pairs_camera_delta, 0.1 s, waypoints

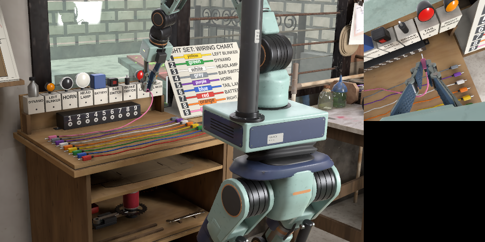R -126 -132 1912, -24 77 59, 85 -13 51, 12. Camera 530, 1 -97 -26

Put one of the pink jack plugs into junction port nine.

position x=-12 y=+63 z=+24 rotation rx=+0.0 ry=-4.1 rz=-1.1 grip=-12
